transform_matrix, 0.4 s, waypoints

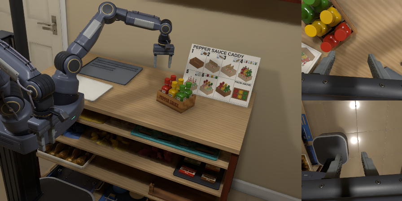R 350 -330 242, 0 0 -100, 0 -100 0, 40. L 436 557 216, 1 0 -100, -88 -47 -1, 69. Base. Camera 984 -1031 962, -30 81 -50, 92 39 7
right matrix: 1.000 -0.001 -0.003 0.350 -0.001 -1.000 0.000 -0.330 -0.003 0.000 -1.000 0.242; gripper: 0.040
left matrix: 0.469 -0.883 0.005 0.436 -0.883 -0.469 0.004 0.557 -0.001 -0.006 -1.000 0.216; gripper: 0.069
base: 0.000 0.000 0.000

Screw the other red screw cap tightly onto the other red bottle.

left matrix: 0.673 -0.740 0.003 0.374 -0.740 -0.673 0.004 0.568 -0.001 -0.005 -1.000 0.268; gripper: 0.070
